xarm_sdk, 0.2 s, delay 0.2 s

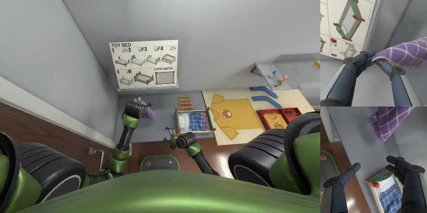R 309 -66 235, 64 32 -70, 77 -27 58, 59, tips 0 -39 146, 12 37 147, -12 37 147. L 504 113 403, 85 13 -51, -47 -25 -85, 0, tips 0 5 146, 12 -4 147, -12 -6 147. Base. Camera 96 -4 1063, 47 -3 -88, -6 -100 0
right.set_servo_cartesian([309.2, -66.4, 235.3, 140.2, -24.7, 90.2])
right.set_gripper_position(398)
right.move_thumb(0.0, -39.0, 145.5)
right.move_index(11.5, 37.1, 146.6)
right.move_middle(-11.5, 37.1, 146.6)
left.set_servo_cartesian([504.0, 112.6, 403.3, -120.9, -8.7, -76.2])
left.set_gripper_position(0)
left.move_thumb(0.0, 5.0, 146.0)
left.move_index(11.5, -4.3, 147.5)
left.move_middle(-11.5, -5.7, 147.0)
base.move(0.0, 0.0, 0.0)

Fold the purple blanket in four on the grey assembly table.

right.set_servo_cartesian([308.5, -41.9, 222.3, 143.8, -36.8, 86.7])
right.set_gripper_position(400)
right.move_thumb(0.0, -39.0, 145.9)
right.move_index(11.5, 37.4, 146.6)
right.move_middle(-11.5, 36.9, 146.5)
left.set_servo_cartesian([510.2, 87.0, 406.9, -123.0, -11.5, -65.5])
left.move_thumb(0.0, -13.3, 136.7)
left.move_index(11.5, 11.1, 139.7)
left.move_middle(-11.5, 7.8, 140.6)
